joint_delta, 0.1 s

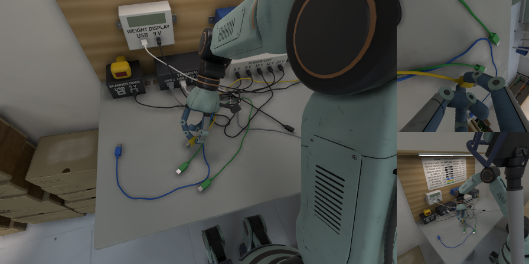R joints -5 17 101 22 79 -126, 349 124 894, -46 34 -82, -39 75 53, 19, tips 0 28 102, 12 2 145, -12 2 145. Torso joints 133. Base. Head -15 56. Camera 56 192 1371, 54 -14 -83, -26 -97 0

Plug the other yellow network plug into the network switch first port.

R498565421505597627485t500500500i483497491m517497491 B500500500
